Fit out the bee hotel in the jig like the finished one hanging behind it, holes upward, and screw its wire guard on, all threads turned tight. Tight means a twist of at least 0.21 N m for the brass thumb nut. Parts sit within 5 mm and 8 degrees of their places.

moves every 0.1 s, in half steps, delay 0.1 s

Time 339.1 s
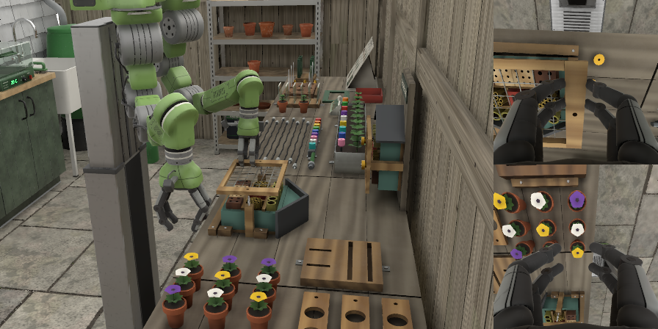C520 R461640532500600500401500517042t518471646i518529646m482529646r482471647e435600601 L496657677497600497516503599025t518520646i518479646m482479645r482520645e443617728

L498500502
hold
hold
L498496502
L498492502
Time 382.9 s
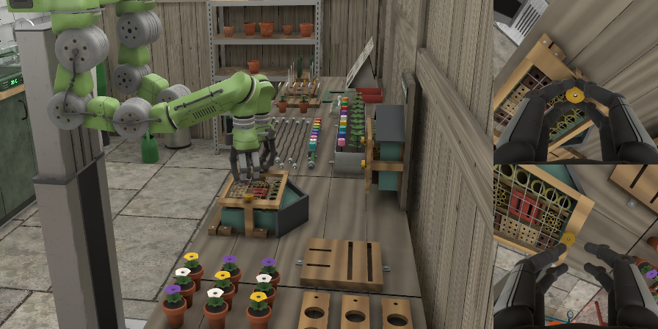C520 R495647611499600499541499409026t518479647i518521647m482521647r482479646e420600612 L506659672500600499581500558000t519506645i518492645m482493645r482506646e434610699

R505534515502480498500e503504504
R498518502502490498500e498502500
R498506498e500500498
hold
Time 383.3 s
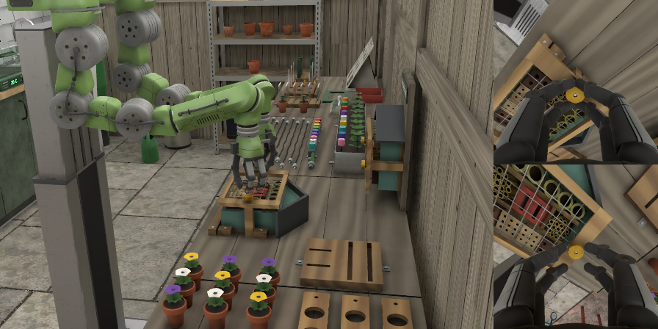C520 R497652613500600500550500414026t518479647i518521647m482521647r482479646e420600613 L506659672500600499581500558000t519506645i518492645m482493645r482506645e434609699

R498498500500502500500
R498498500
R498500500
R496506499
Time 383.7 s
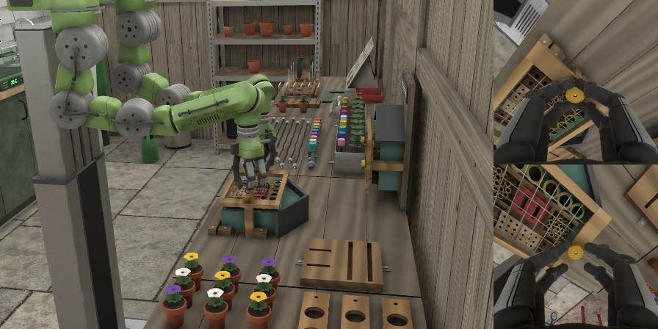C520 R497652613500600500550500413026t518479647i518521647m482521647r482479646e420600613 L506659672500600499581500558000t519506645i518492645m482493645r482506645e434609699

R494514499
R494522499
R496526499
R498524498
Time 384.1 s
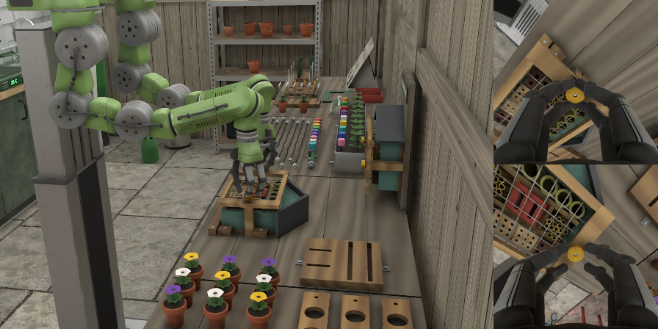C520 R496657613500600500550500413026t518479647i518521647m482521647r482479646e419602612 L506659672500600499581500558000t519506645i518492645m482493645r482506645e434609699

R498518500
hold
hold
R498500500
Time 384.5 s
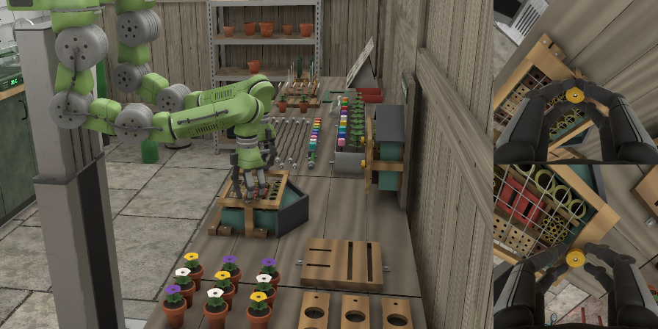C520 R496659613500600500550500413026t518479647i518521647m482521647r482479646e419604612 L506659672500600499581500558000t519506645i518492645m482493645r482506645e434609699

R498500500
Rt500503500i500497500m500497500r500502500
Rt500505500i500495500m500495500r500504500 Lt499498499i500506498m500505498r500493497
Rt500505500i500495500m500495500r500504500
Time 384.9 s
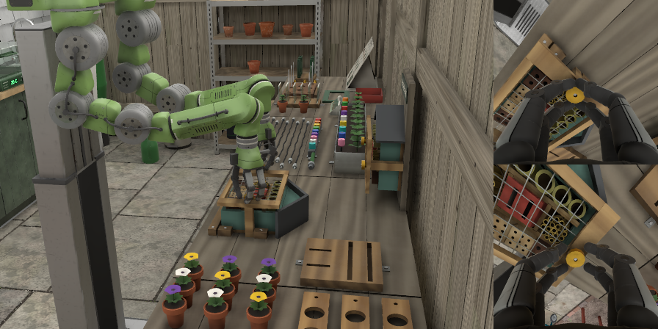C520 R496659613500600500550500413019t518483647i518518647m482518647r482481646e419604612 L506659672501600499581500558000t519506645i518492645m482493645r482506645e434609699

Rt500505500i500495500m500495500r500504500 Lt499499500i500504499m500503499r500495498
Rt500505500i500495500m500495500r500504500
Rt500505500i500495500m500495500r500504500
Rt500505500i500494500m500495500r500505500
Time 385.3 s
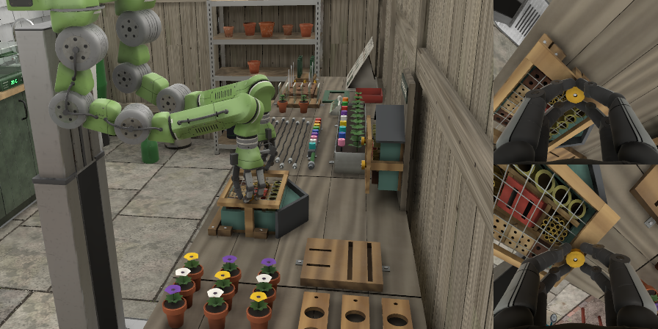C520 R496659613500600500550500413008t518489647i518512647m482512647r482486646e419604612 L506659672501600499581500558000t519506646i518492646m482492645r482506646e434609699

Rt500505500i500494500m500495500r500505500
Rt500501500i500499500m500495500r500505500
Rt500502499i500497498m500498499r500501499
Rt500505498i500492497m500494497r500506498
Rt500506497i500491496m500493496r500507497
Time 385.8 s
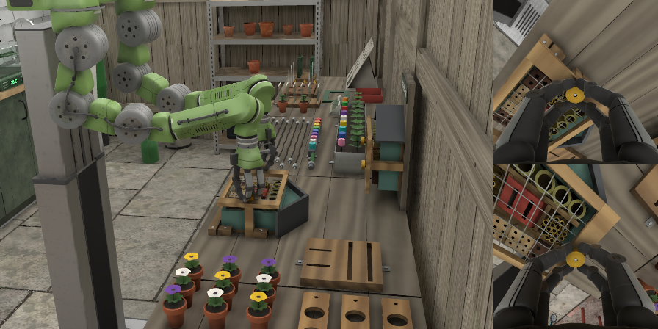C520 R496659613500600500550500413004t519491647i518510647m482509647r482488647e419604612 L506659672501600499581500558000t519506646i518492646m482492645r482506646e434609699

R498498500502508500500 L496498501502508500500
R498498500502546500500t500505498i500494498 L496498501502546500500
R498496500500588500500m500494498 L498498500500586500500
R498496500498606500500 L498498502500606500500
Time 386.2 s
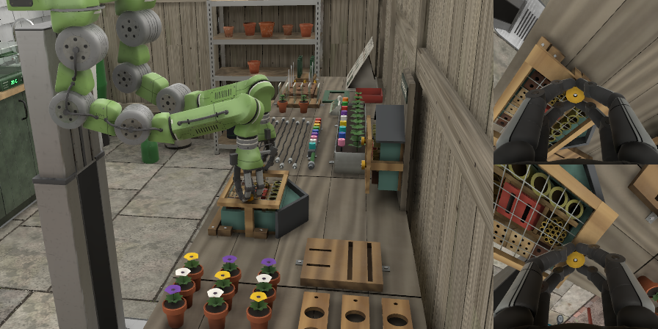C520 R496660613500600501528501404000t519492646i518507646m482508646r482491646e419605612 L506659672500600500593500538000t519506646i518492646m482492645r482506646e434608699

R498498500500610500500t499505498i500494498m500493498r500506498 L496498503500610500500t499498498i500506497m500505497r500493497
R498498500500610498500t499506497i500492496m500492496r500507497 L496500501500610500500t499497498m500506497r500492496
R498498500500612498500t499507497i500491496m500491496r500508497 L498500502500610500500i500507496
R498498502500612500500 L498498502500612498500t500496498i500507497m500507497r500491496
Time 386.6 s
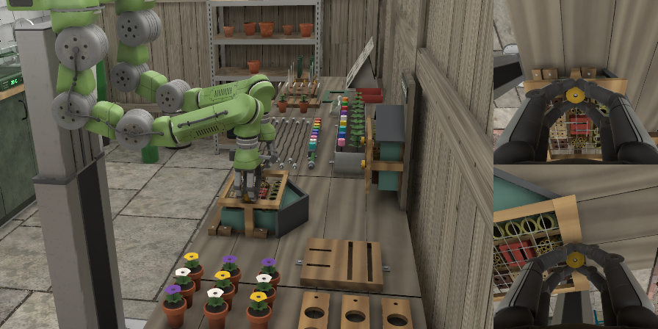C520 R496660613500600500450500414000t519493646i518506646m482507646r482491646e419609612 L506659672500600500591500459000t519507645i518493645m482492645r482506646e434605699

R498496500500610500500 L498498502500612498500
R498496500500610500500 L498496502500612498500
R498498500500610500500 L498496502500610500500
R498498500500610500500 L498496502500610500500
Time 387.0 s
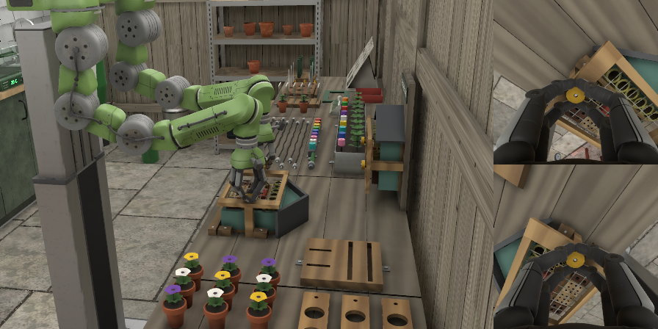C520 R496660613500600500402500478000t519493646i518506646m482507646r482492646e420613612 L506659672500600499531499405000t519506645i518492645m482493645r482506646e434601699

R498498500500610500500e504510499 L498496502500610498500e502498500
R498496500500610500500 L498496502500610498500
R498496500500610500500 L498496502500610498500
R498498500500612500500 L498498502500612498500
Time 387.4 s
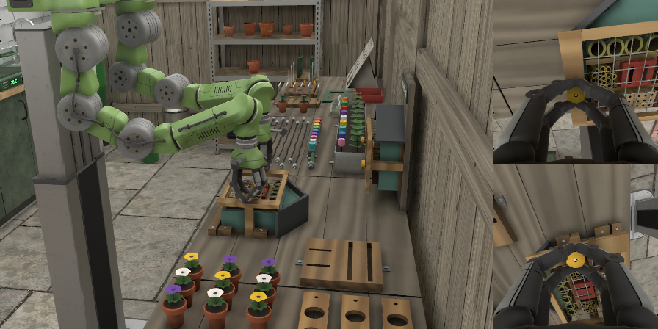C520 R496660613500600500417500556000t519493646i518506646m482507646r482492646e420616612 L506660672500600499452500412000t519506645i518492645m482493645r482506646e433600700

R498498500500612500500 L498496502500604498500e502476500
R498498500500610500500 L498496500502564500500
R498498500500610500500 L498496500500524500500
R498498498500610500500
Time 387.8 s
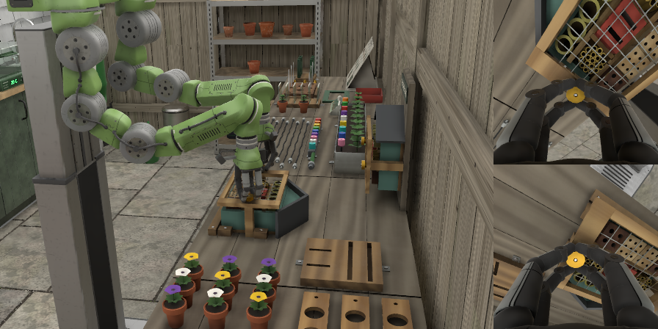C520 R496660613500600500495500600000t519493646i518506646m482507646r482492646e421619612 L506660672500600500411500455000t519506645i518492645m482493645r482506646e433597700

R498496500502610500500
R498498500502612500500
R498498498500612500500e508506498
R498496498500610500500e506500499
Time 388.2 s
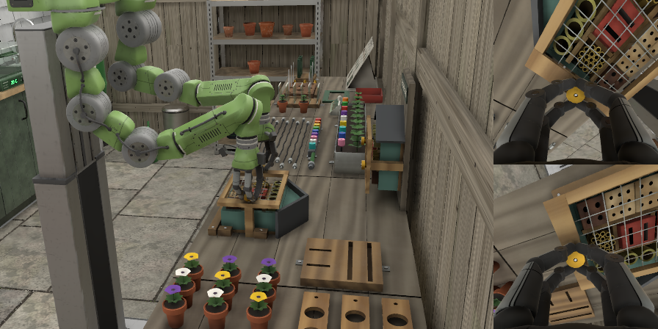C520 R496660613500600500563500578000t519493646i518506646m482507646r482492646e422621612 L506660672500600499411500455000t519506645i518492645m482493645r482506646e433597700

R498498500500610500500e504496499
R498498500500610500500
R496498499500610500500
R498498500500612500500
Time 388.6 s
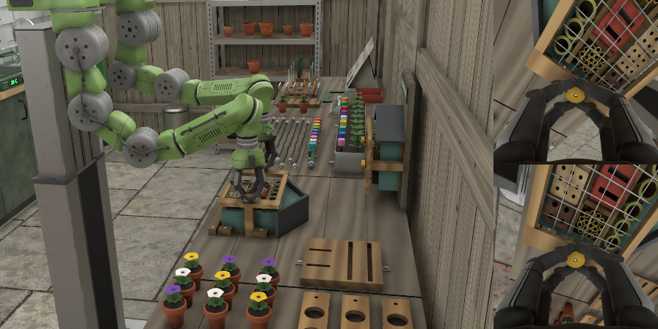C520 R496660613500600500600500508000t519493646i518506646m482507646r482492646e423622612 L506660672500600499411500455000t519506645i518492645m482493645r482506646e433597700

R498498500500612500500
R496496501500610500500
R496498501500602500500
R498498500500564500500
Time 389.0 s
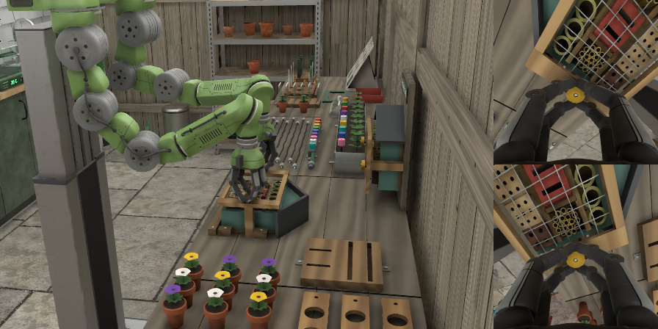C520 R496660613500600500568500426000t519493646i518506646m482507646r482492646e424625612 L506660672500600499411500455000t519506645i518492645m482493645r482506646e433597700

R496496501500524500500
Rt500505498i500493497m500493497r500506498
Ri500494497m500494497r500504498
Rm500493497r500505498 Lt499496499m500506498r500491496
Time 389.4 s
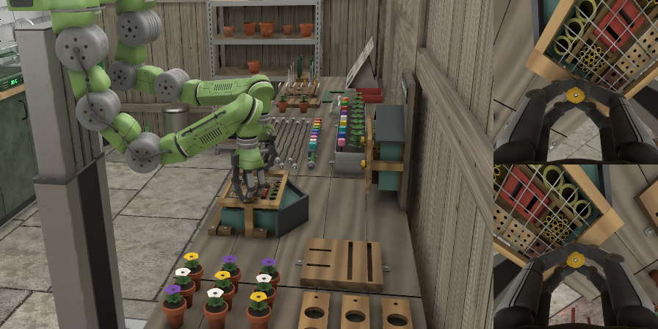C520 R496660613500600500559500419000t519493646i518507646m482507646r482492646e424625612 L506660672500600499411500455000t519506645i518492645m482493645r482506646e433597700

R498498500t499502498i500497498m500497498r500502498 Lt499500500i500503498m500502499r500495498
Rt499495500i500504500m500504500r500496500 Lt499506501i500496500m500495501r500504500
Rt499491501i500509501m500509501r500492501 Lt499509501i500492501m500491501r500509500
Rt500491501i500510501m500509501r500492501 Lt499509502i500492502m500490502r500510501
Rt500494500i500509501m500508501r500493501 Lt499507501i500493501m500492501r500509501
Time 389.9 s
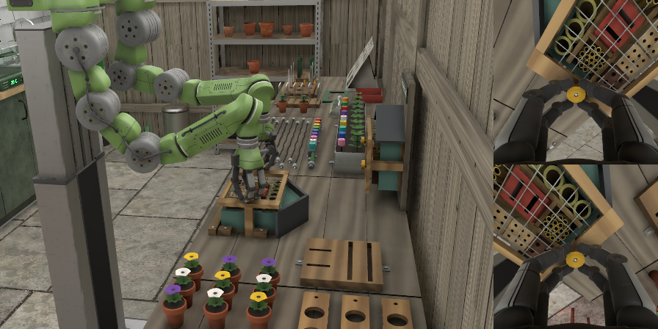C520 R496660613500600500559500420015t518484647i518515646m482515647r482485646e424625612 L506659672500600499411500455015t518516647i518485647m482485646r482515646e433596700

Rt500498500i500504500m500503500 Lt500503500i500497500m500497500r500504500
Ri500501500r500499500 Lt500501500i500499500r500501500
R498498500500492498500t500501500i500499500r500501500 L498500500500494500500t500499500m500501500r500499500
R498498500500454498500 L496500501502456500500
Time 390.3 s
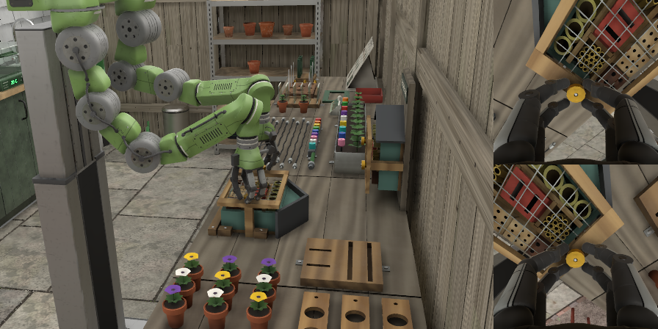C520 R496660613500600500565500424018t518483647i518517647m482517647r482483647e424625612 L506659672500600499414500450018t518517647i518483647m482483646r482517647e433597700

R496498501500414500500 L496498503502414500500
R496498503500396500500 L496498501500394500500
R498498500500390500500 L498498500498388500500
R498498500500388500500 L498500500500388500500
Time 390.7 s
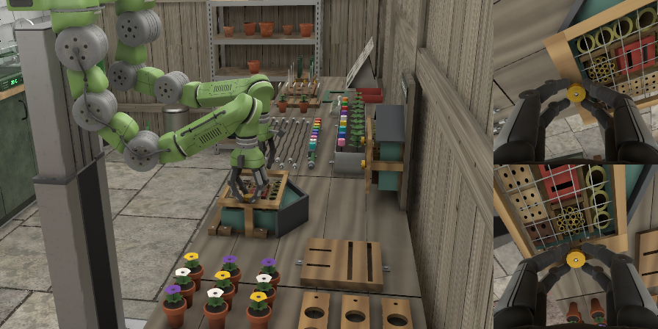C520 R496659613500600500600500491017t518484647i518517647m482517647r482484647e423623612 L506659672500600500474500403018t518517647i518483647m482484646r482517647e433600700

R498498500500390500500 L498500500500390500500
R498498500500390500500 L498498500500390500500
R498500500500388500500 L498498500500390500500
R498498500500390500500 L498498500500390500500
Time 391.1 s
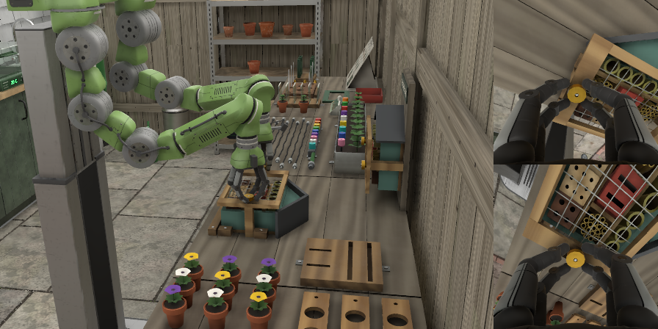C520 R496660613500600500574500567017t518484647i518517647m482517647r482484647e422621612 L506659672500600500553500415018t518517647i518483647m482484646r482517647e434604699

R498498500500390500500 L498500500500388500500
R498498500500390500500 L498500500500390500500
R498498500500388498500 L498500500500390500500
R498500500500388498500 L498498498500390500500
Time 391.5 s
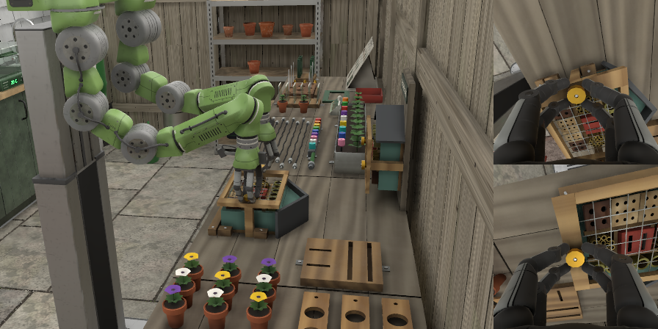C520 R496659613500600500512500599017t518484647i518517647m482517647r482484647e421618612 L506659672500600500596500471018t518517647i518483647m482484646r482517647e434608699

R498500500500390500500 L496498501500390500500
R498498500498390500500 L498498500500390500500
R498498500500390500500 L498498500500390500500
R496500501500390500500 L498500500500390500500
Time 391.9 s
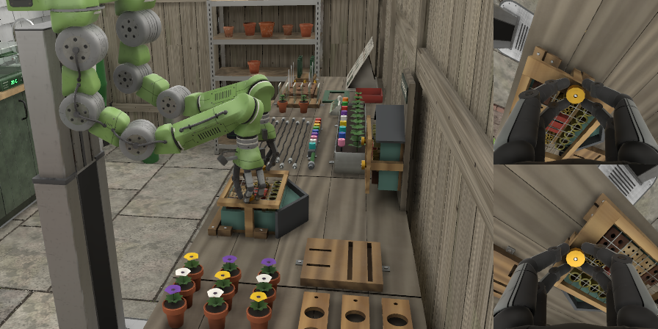C520 R496660613500600500428500569017t518484647i518517647m482517647r482484647e421615612 L506659672500600500581500559018t518517647i518483647m482484646r482517647e435612699

R498498498500390500500 L498498500500390500500
R498498500500390500500 L498498500500390500500
R498498500500388498500 L498498500500390500500
R498498500500388498500 L498500500498390500500e506508499
